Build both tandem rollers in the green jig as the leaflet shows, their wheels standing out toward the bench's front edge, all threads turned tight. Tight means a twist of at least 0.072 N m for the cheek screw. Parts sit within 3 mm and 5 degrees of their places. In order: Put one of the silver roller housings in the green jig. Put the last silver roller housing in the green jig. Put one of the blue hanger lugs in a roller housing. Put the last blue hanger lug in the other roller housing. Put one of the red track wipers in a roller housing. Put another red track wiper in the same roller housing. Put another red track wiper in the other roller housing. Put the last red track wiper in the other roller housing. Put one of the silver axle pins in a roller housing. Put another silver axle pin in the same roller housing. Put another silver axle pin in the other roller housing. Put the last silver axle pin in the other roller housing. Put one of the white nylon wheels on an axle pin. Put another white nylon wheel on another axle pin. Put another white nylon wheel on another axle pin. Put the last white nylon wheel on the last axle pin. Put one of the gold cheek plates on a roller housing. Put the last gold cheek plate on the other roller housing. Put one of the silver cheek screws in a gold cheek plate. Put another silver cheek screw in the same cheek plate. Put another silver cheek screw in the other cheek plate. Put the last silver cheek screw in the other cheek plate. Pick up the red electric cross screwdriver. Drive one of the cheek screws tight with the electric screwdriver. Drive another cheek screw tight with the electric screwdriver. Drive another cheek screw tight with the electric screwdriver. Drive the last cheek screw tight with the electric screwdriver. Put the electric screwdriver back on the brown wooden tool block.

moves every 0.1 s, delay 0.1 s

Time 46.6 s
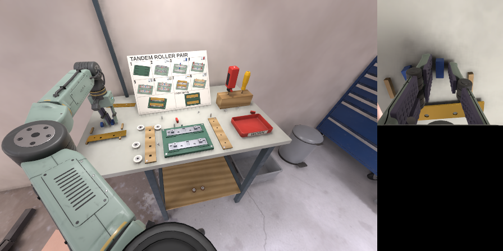C543 R403615387500600500599500512024e422561298 E482543

R500500500500500500476
hold
hold
hold
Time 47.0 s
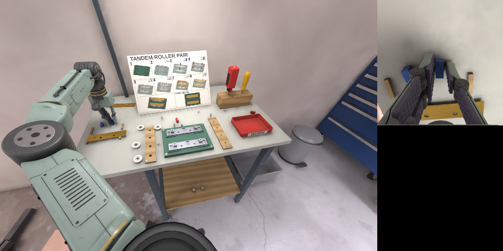C543 R403615387500600500599500512014e422561298 E482543

hold
hold
hold
hold
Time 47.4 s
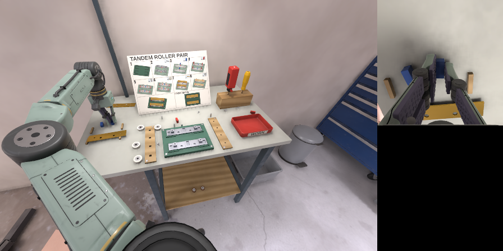C543 R403615387500600500599500512011e422561298 E482543

R501488500
R503476499e504486502
R512474498e503483498
R522480496500499500500e499486493
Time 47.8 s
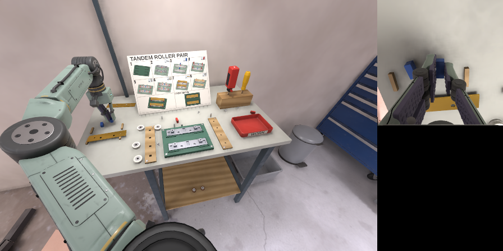C543 R404609386500600500599500512011e423559298 E482543

R534490494e496488490
R544495492499499499500
R550499490499499499500
R553499490500498499500e497492491
